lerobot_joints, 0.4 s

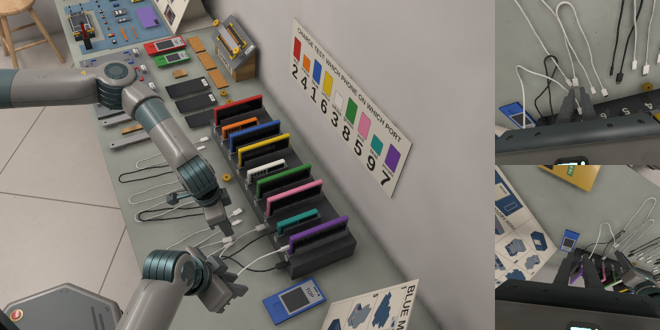R joints 96 75 -97 125 -110 62 -140, 593 -373 210, 51 14 -85, -26 96 0, 25. L joints 81 -2 -98 75 -111 77 -107, 660 -138 59, 25 -3 -97, 14 99 1, 14. Torso joints 741. Base. Camera 435 -801 1122, 26 60 -75, 92 -40 0
{"right_j1.pos": 95.6, "right_j2.pos": 74.5, "right_j3.pos": -97.3, "right_j4.pos": 124.6, "right_j5.pos": -109.9, "right_j6.pos": 61.8, "right_j7.pos": -139.8, "right_grip.pos": 19, "left_j1.pos": 81.5, "left_j2.pos": -2.4, "left_j3.pos": -97.6, "left_j4.pos": 74.8, "left_j5.pos": -110.9, "left_j6.pos": 76.5, "left_j7.pos": -106.8, "left_grip.pos": 11, "t1.pos": 741.0, "forward.pos": 0.0, "left.pos": 0.0, "turn_left.pos": 0.0}

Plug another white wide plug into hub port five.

{"right_j1.pos": 95.6, "right_j2.pos": 74.5, "right_j3.pos": -97.3, "right_j4.pos": 124.6, "right_j5.pos": -109.9, "right_j6.pos": 61.8, "right_j7.pos": -139.8, "right_grip.pos": 19, "left_j1.pos": 79.2, "left_j2.pos": 0.1, "left_j3.pos": -105.5, "left_j4.pos": 90.6, "left_j5.pos": -133.6, "left_j6.pos": 74.5, "left_j7.pos": -86.3, "left_grip.pos": 11, "t1.pos": 741.0, "forward.pos": 0.0, "left.pos": 0.0, "turn_left.pos": 0.0}
